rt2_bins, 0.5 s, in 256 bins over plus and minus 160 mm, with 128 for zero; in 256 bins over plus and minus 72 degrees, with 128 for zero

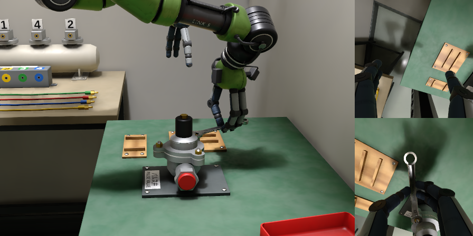R 541 2 97, -5 -3 -100, 56 -83 0, 7, tips 0 -14 145, 12 11 146, -12 10 146. L 459 325 192, 0 -1 -100, 26 -97 1, 126, tips 0 75 145, 12 -73 147, -12 -74 147. Base. Camera 366 -1021 457, 6 95 -32, 100 -6 0

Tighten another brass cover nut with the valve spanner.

0 127 127 128 128 128 128 255 128 128 128 128 128 128 128 128 128 128 128 128 128 128 128 0 128 128 128 128 128 128 128 128 128 128 128 128
